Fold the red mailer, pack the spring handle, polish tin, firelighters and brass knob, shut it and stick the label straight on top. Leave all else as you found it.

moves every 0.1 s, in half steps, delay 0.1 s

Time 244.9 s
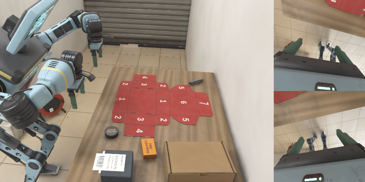C535 R429671472500600500490500400110e399628402 L441667561499600500490500401110e406624629

hold
R500496500 L500496500
R500486500e506510503 L500486500e508514499
R500472500e507510505 L500472500e512514498
R500462500e505498505 L500462500e511504496
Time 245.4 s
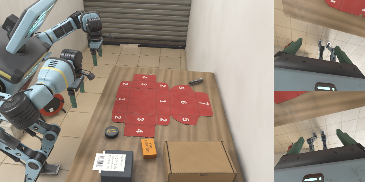C535 R429668472500600500490500400110e399629403 L441665561499600500490500401110e406625628

R498454500e505490509 L500454500500500498500e509496493
R498460500e503486507 L498460500e507492493
R500466500e501480506 L500464500e505486495
R500462500e499476506 L500460500e505478493
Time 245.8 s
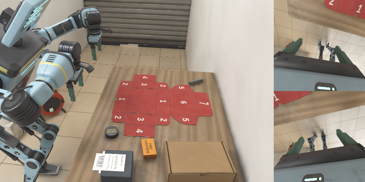C535 R429659472500600500490500400110e400627404 L440655560500600500490500401110e408625627

R500458500500500498500e499472506 L500458500e503474494
R500456500e499468506 L500456500e503474492
R500460500e499470506 L500460500e501474496
R500462500e499470506 L500462502e501474496
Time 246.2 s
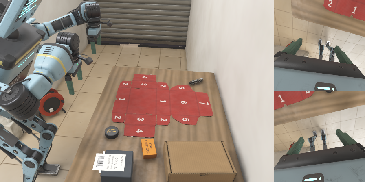C535 R429649472501600500490500400110e400621405 L441645560500600500490500401110e409619626

R500462500e497470506 L500462500e501474496
R500458500e497468506 L500460500e501472494
R500458500e497466506 L500458500e499470494
R500462500e497468506 L500462500e499474494
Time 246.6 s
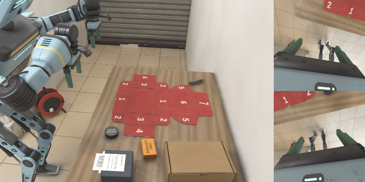C535 R429640472501600500490500400110e399614406 L441636561500600500490500401110e409613625

R500464500e497470506 L500464500e499474494
R500468500e497474506 L500468500e499478494
R500472500e497478506 L500472500e499482494
R500476500e495480505 L502476500e499482494
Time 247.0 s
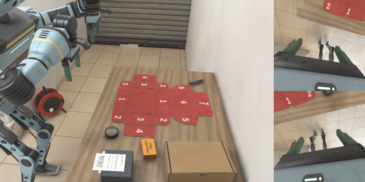C535 R429633472501600500490500400110e399607407 L440629561500600500489500401110e409607623

R500488500500500502500e495486505 L502488500e494484497
R502500500e497498504 L500500500500500502500
hold
L500502500
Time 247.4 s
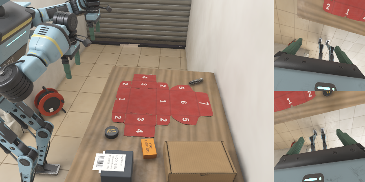C535 R429631473500600500490500400110e398604408 L441627561499600500490500401110e408604623

hold
hold
B502500500
B510502501
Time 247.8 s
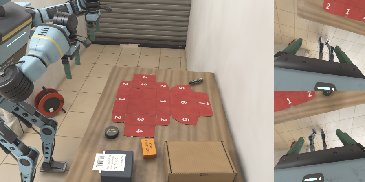C535 R429631473500600500490500400110e398605408 L441627561499600500490500401110e408605623

B522504502
B535507502
B546509503
B554510504
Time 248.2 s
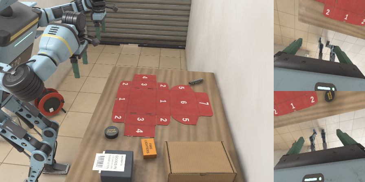C535 R440630474500600500491500400110e407605409 L451627562500600500490500400110e417605624

B559511504
B560511504
B558511504
B553510504
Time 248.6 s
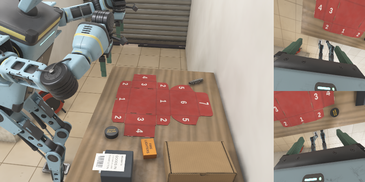C535 R468631478500600500492500400110e434605412 L478627566499600500491500400110e441605627

B546508504
B536506503
B524505502
B512503501
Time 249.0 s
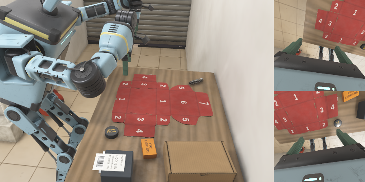C535 R488631481500600500493500400110e457605415 L497627569499600500492500400110e461605630

hold
hold
R496498497
hold
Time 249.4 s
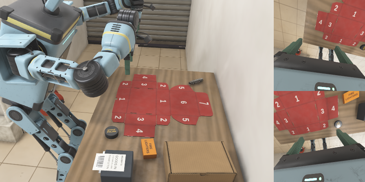C535 R488630481500600500493500400110e460605416 L498627569499600500493500400110e464605630

hold
hold
hold
hold
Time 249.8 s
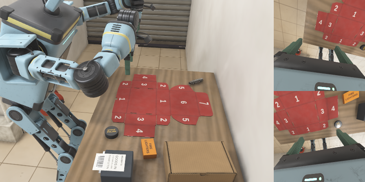C535 R489631481500600500493500400110e460605416 L498627569499600500493500400110e464605630

L500502498
L499504496498500502500
L496508489495500505500
L492514483493500507500
L490520474491498509500
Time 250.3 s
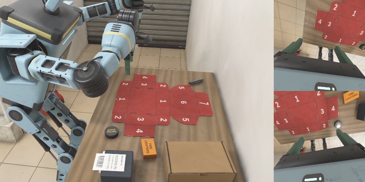C535 R489630481500600500493500400110e460605416 L498628568498600498493498400110e464605630

L487524468488498512500e503510496
L483526461484498516500e503510496
L478530454481496519500e503516496
L473534450480494523500e505522493
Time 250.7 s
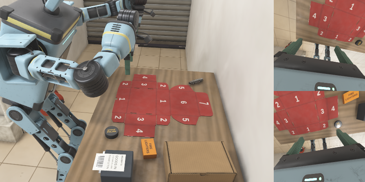C535 R489630481500600500493500400110e460605416 L495633561489599489495488401110e465608629

L470532443478492527500e505524493
L465530438475490531500e503528494
L461528434475488535500e503532490
L460524429472484538500e503534490
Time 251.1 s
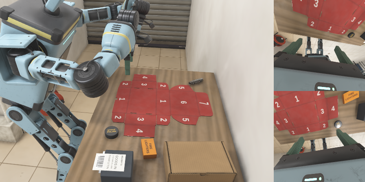C535 R489631481500600500493500400110e460605416 L488640549470591472505472404110e466613628

L458522425474482543500e501538490
L457516423475478547500e502542488
L461508423474474553500e497542490
L467506424475470559500e496546489
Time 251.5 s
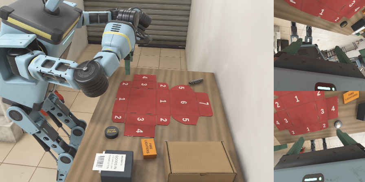C535 R489630481500600500493500400110e460605416 L478644532449570450529459414110e466621625

L473500423479468564500e496548487
L483502425482464568500e494552487
L495502426485462573500e490552486
L506506430491460577500e486554486
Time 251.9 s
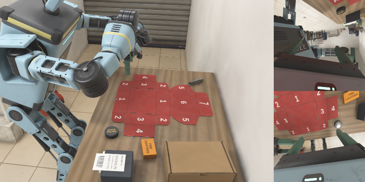C535 R489631481500600500493500400110e460605416 L472645515440532427567471432110e465632622

L520518434496458584500e484556486
L531532440499456589500e480558487
L540536447505458590500e480552487
L545514456511466591500e492526489
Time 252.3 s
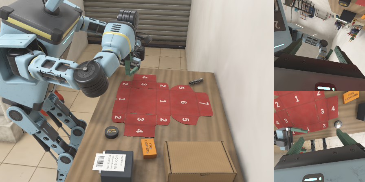C535 R489631481500600500493500400110e460605416 L476649501458495409588521458110e462644618

L548486465513476591500e505500491
L547478468513480593500e511488492
L546486472512482595500e511488494
L544494474512482597500e511488492
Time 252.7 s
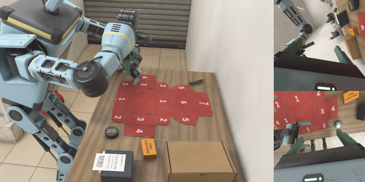C535 R489630481500600500493500400110e460605416 L486649492486485402558579480110e462646616

L542504476512482599500
L536504477512484595500
L530502476511484589500
L526502477512482585500
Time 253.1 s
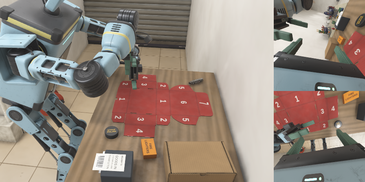C535 R489630481500600500493500400110e460605416 L495649487508493401490599492110e465643614

L519510481512482585500
L513516484512480583500
L506520487512478581500e516474484
L499522492512476581500e516468484
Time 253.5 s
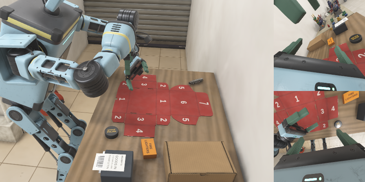C535 R489630481500600500493500400110e460605416 L500651482521512403432574495110e469638610

L494526497515474579500e514470484
L486532502517472575500e514470484
L481534507518470573500e514470484
L476532511518468569500e512470486
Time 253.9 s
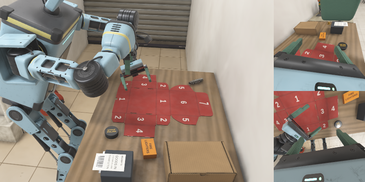C535 R489631481500600500493500400110e460605416 L498657481525537411404524483110e472631607

L473532516521468564500e512470486
L469530522522466560500e512470486
L466530525522464558500e510472485
L465526529525464552500e508472485
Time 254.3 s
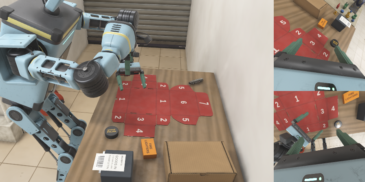C535 R489631481500600500493500400110e460605416 L492664485521562424411480459110e475625604

L463526535526464546500e508472487
L460524539526464542500e506476487
L464518539527464538500e506474487
L464514541527466534500e506474487
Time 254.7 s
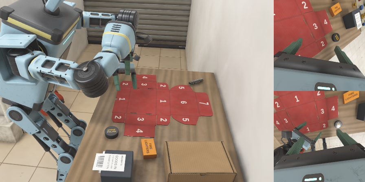C535 R489631481500600500493500400110e460605416 L484670493514581443437463432110e477619601

L465514543528466528500e506478489
L467508544529466524500e504480486
L468504542527470522500e504478488
L470502540526472518500e503478490
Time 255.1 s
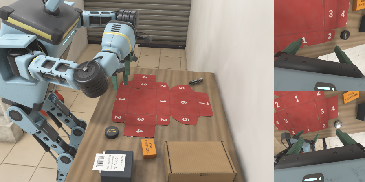C535 R489630481500600500493500400110e460605416 L476673502506593465467469411110e478614599

L474502539524474514500e503482492
L478500537523476511500
L479500535521478509500
L481496532519480507500
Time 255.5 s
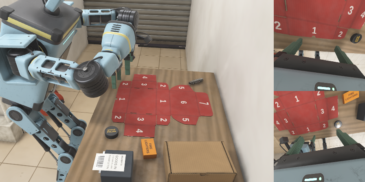C535 R489631481500600500493500400110e460605416 L470673511500599484489484402110e478610597

L484496528517482507500
L486496524516484504500
L489496521514488504500
L491496517510490503500
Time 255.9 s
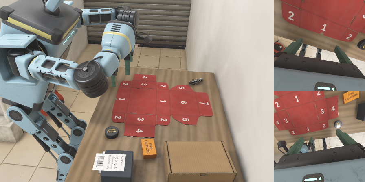C535 R489630481500600500493500400110e460605416 L466672518498600497504497400110e478608596

L494498513508492501500
L497498510
L499498504502498500500
hold
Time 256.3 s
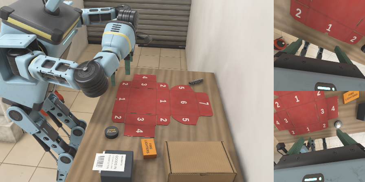C535 R489630481500600500493500400110e460605416 L465671521496600503509503400110e478607595

hold
hold
R500502502502500500500
R497502506504502503500
R494504511507504505500e498500498
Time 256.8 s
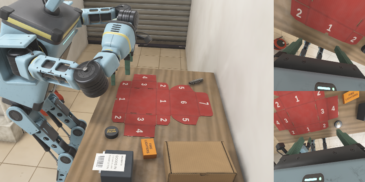C535 R489631481500600501493501400110e460605416 L465671521496600503510503401110e478607595

R491506517511504508500e498498498
R491506523515506510500e497504493
R488504527518508513500e497504493
R485504532522510515500e495504491
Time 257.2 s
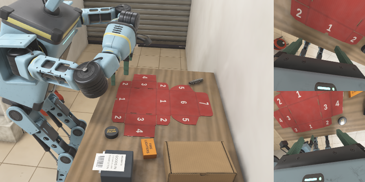C535 R487632485494599509489508401110e459606415 L465671521496600503510503401110e478607595

R484502538526512518500e495504491
R484498542527516520500e495506491
R483492546529518522500e495508491
R483488550532520527500e495508491
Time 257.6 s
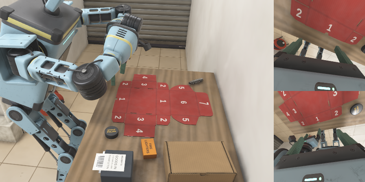C535 R483632493483595528478524405110e459606414 L465671521496600503510503401110e478607595

R487482551536524532500e494510489
R490472551537530536500e494510489
R496464552537532540500e494510489
R507456550538536542500e493510491
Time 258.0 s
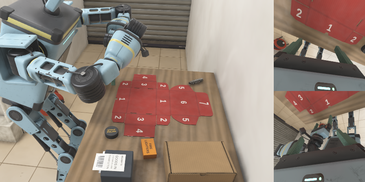C535 R480628504470578555453539420110e457608412 L465671521496600503510503401110e478607595

R517448547540540546500e490510486
R531442539541542550500e490508484
R546440531541544554500e492514487
R562436521540548558500e490512486
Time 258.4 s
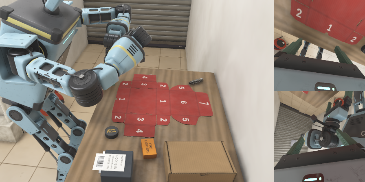C535 R484617515469546583420535451110e456610409 L465671521496600503510503401110e478607595

R575440511539550564500e490512486
R582450508538548572500e493514491
R577462515534544582500e502514502
R567472528533536592500e506512511
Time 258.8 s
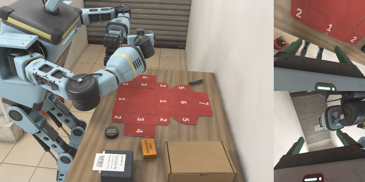C535 R499604518490508599401496490110e454613407 L465671521496600503510503401110e478607595

R557490537532530602500
R557508537531528606500
R558526531529528607500
R555546526528528611500
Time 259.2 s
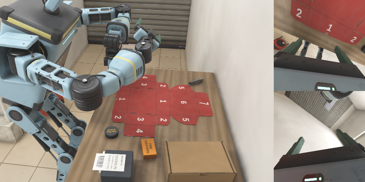C535 R514601525518488598430428504110e456615411 L465671521496600503510503401110e478607595

R551564524526528611500
R543582521525530609500
R534592513523532606500
R528602504521536604500e511510522
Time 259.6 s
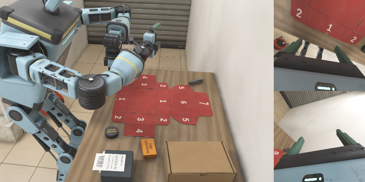C535 R525614530547498588508401493110e459618416 L465671521496600503510503401110e478607595

R521604497518540600500e511506522
R509608491514542595500e509504522
R494610487511544589500e509502522
R483608481506546584500e509502520
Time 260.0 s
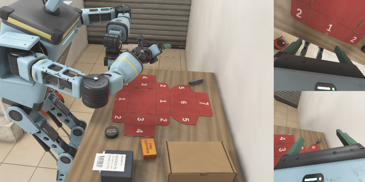C535 R529638530561530574570436468110e461620420 L465671521496600503510503401110e478606595

R475600474503548579500e509502520
R477580464502550571500e508496517
R484564457499552561500e508490515
R489548450496554554500e508486515
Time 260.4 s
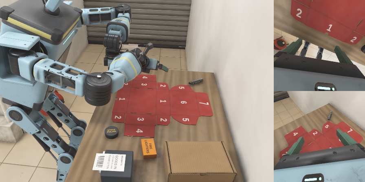C535 R525659524556564553577484438110e463620424 L465671521496600503510503401110e478606595

R491536448493552547500e508484515
R489522450494550542500e506484513
R485520453493548537500e506488513
R482514457491546531500e506486513
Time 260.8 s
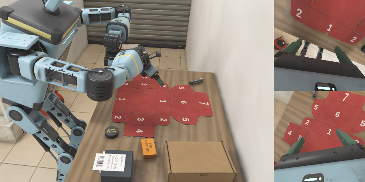C535 R522668513545584530548505413110e464617427 L465671521496600503510503401110e478607595

R479510461492540529500e504488511
R481504465492536525500e504490511
R480504471491532521500e504490511
R479502475491528519500
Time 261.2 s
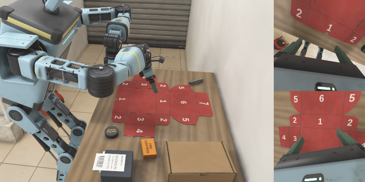C535 R518670504531594512517507402110e465615429 L465671521496600503510503401110e478606595

R483498479494524515500
R486498482494520511500
R488498486495514509500
R491498491497510508500
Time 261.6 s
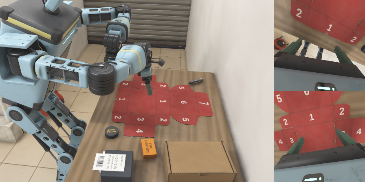C535 R514670499521598501497502400110e466614431 L465671521496600503510503401110e478606595

R495500495497506504500
hold
R500500500
hold
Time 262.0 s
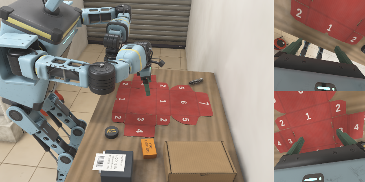C535 R513670498518598498492500400110e466613431 L465671521496600503510503401110e478606595

hold
R500536500 L500536500500502500460
R500572500 L500572500500502500460
R500582500e499538506 L500586500502500500460
R500570500e499530506 L500580500500500500460
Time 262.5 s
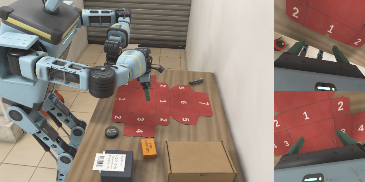C535 R513680498517598499492500400110e466618431 L465681521496600503509504400088e478611595

R498558500e497528506 L498566502500500500460
R500544500 L498548500500500500460
R500524500 L500542498500500500460
L500540500500500500463
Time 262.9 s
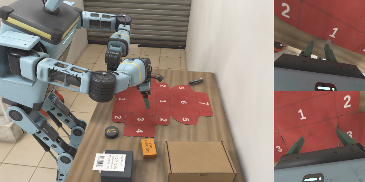C535 R513692498517598499492500400110e465623433 L465695521496600504509504400030e478620593

L500522500
L500508502
hold
hold
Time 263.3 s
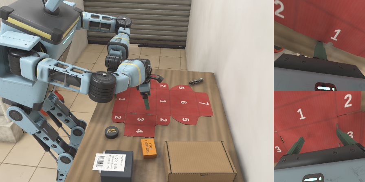C535 R513692498518598499492500400110e465624433 L465699521496600504509504400000e478623593

R498520500
R496538501
R496530501500500502500
hold
